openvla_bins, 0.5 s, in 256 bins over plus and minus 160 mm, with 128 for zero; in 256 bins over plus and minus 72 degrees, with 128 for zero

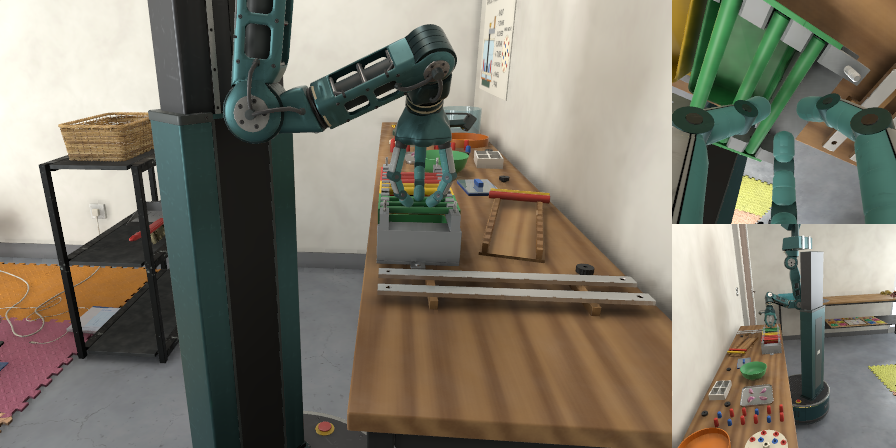R 143 -47 868, 1 94 33, -11 33 -94, 26, tips 0 -21 152, 18 10 152, -19 11 153. Base. Camera 355, -1 -94 -33

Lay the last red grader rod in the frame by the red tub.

157 69 115 128 149 136 45 128 128 128 128 128 128 128 128 128 128 128 128
